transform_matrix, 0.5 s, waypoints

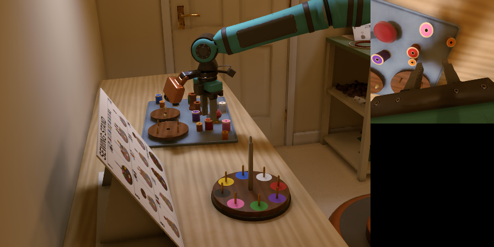R 551 -454 90, 0 1 -100, 0 100 1, 42. Camera 1229 634 601, -44 -81 -39, -87 50 -6
matrix: -1.000 -0.001 -0.002 0.551 -0.001 1.000 0.008 -0.454 0.002 0.008 -1.000 0.090; gripper: 0.042

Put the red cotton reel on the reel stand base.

matrix: -1.000 -0.001 -0.003 0.528 -0.001 1.000 0.007 -0.494 0.003 0.007 -1.000 0.061
